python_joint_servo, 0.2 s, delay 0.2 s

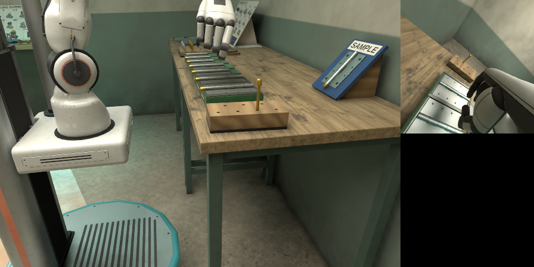R joints -22 6 102 -67 117 81, 482 52 941, -11 4 -99, -13 -99 -3, 12, tips 24 43 154, 25 90 157, 9 62 105, -14 57 94, -31 55 84. Torso joints 361. Base. Camera 286 -827 1118, 13 89 -43, 99 -16 -2
arm.servo_j([-0.376, 0.108, 1.786, -1.164, 2.034, 1.420])
arm.gripper.move(0.012)
arm.move_thumb(0.024, 0.043, 0.154)
arm.move_index(0.025, 0.090, 0.157)
arm.move_middle(0.009, 0.062, 0.105)
arm.move_ring(-0.014, 0.057, 0.094)
arm.move_little(-0.031, 0.055, 0.084)
torso.move(0.361)
base.move(0.000, 0.000, 0.000)

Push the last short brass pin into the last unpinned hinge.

arm.servo_j([-0.136, 0.245, 1.611, -1.312, 2.206, 0.988])
arm.move_index(0.025, 0.089, 0.156)
arm.move_little(-0.030, 0.055, 0.084)
